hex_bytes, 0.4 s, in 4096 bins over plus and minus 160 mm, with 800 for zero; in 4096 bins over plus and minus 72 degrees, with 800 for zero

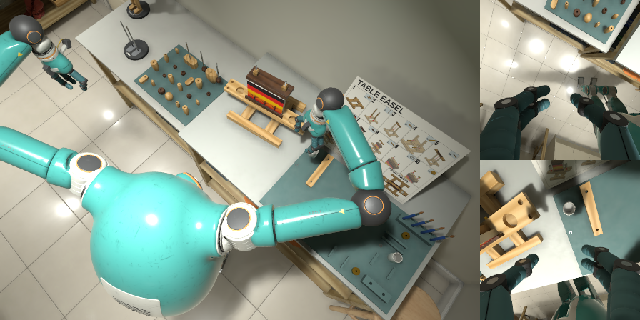R 206 920 430, -12 99 -2, 48 4 -87, 66, tips 0 -42 145, 12 41 147, -12 41 147. L -562 801 579, 0 100 0, 95 0 -33, 30, tips 0 25 146, 12 -23 147, -12 -23 147. Base. Camera 1102, -2 93 36, 100 2 0

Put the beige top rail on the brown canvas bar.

9C0B20AD37C98676BC7A0800800800800800800800800800800800800800800800C26800800800800800800800800800800800800
